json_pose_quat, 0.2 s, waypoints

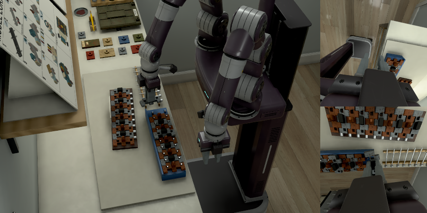R 356 2 121, 2 -1 -100, 15 -99 1, 13. L 219 355 144, 0 -1 -100, 100 -1 0, 30. Base. Camera 577 1196 1331, -15 -68 -72, -98 22 0
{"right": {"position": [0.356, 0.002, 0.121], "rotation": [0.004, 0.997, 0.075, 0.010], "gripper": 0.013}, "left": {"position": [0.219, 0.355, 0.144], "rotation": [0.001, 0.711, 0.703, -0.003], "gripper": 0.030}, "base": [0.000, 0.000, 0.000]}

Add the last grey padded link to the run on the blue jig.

{"right": {"position": [0.331, 0.024, 0.102], "rotation": [0.000, 1.000, 0.001, 0.006], "gripper": 0.000}, "left": {"rotation": [0.003, 0.711, 0.703, -0.003]}, "base": [0.001, 0.000, -0.001]}
